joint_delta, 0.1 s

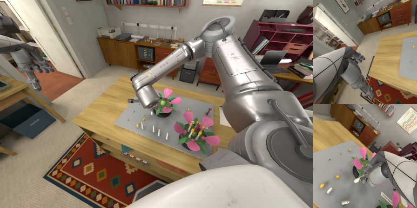R joints 94 53 -101 123 -123 88 -49, 523 -186 199, 3 -2 -100, 81 -59 4, 0, tips 17 39 134, 19 58 135, 7 47 73, -11 44 64. L joints 79 65 -44 129 74 -99 76, 587 194 483, 0 0 -100, -100 0 0, 104, tips 9 10 133, 25 -112 135, 6 -113 135, -11 -113 131. Torso joints 831. Base. Head -25 47. Camera 128 -32 689, 62 -29 -73, -42 -91 0

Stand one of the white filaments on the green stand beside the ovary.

R516566495469500455417501t502522492i503478490m500500497r500501497 B500500500 E500500
